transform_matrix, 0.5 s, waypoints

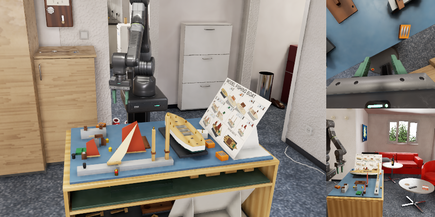R 343 -185 157, 0 1 -100, -40 -91 -1, 54. Base. Camera 1912 -375 713, -90 24 -35, 25 97 3
matrix: 0.915 -0.405 -0.004 0.343 -0.404 -0.915 0.008 -0.185 -0.007 -0.006 -1.000 0.157; gripper: 0.054
base: 0.000 0.000 0.000

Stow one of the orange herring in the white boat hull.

matrix: 0.879 -0.477 -0.006 0.348 -0.477 -0.879 0.003 -0.296 -0.007 0.000 -1.000 0.075
